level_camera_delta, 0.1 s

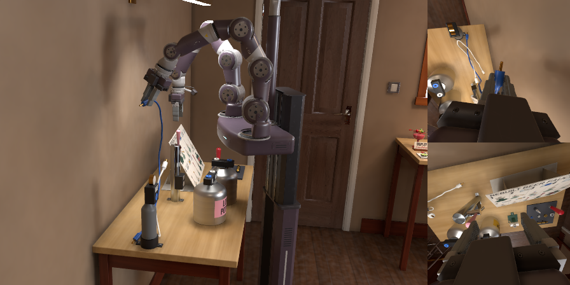R -171 468 2081, 0 100 0, 13 0 99, 94. L -256 307 1632, -45 89 6, -78 -43 45, 19. Base. Camera 865, 1 28 96, 100 -3 0

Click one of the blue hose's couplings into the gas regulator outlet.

R500500500500500500500 L496453502514503510481 B500500500
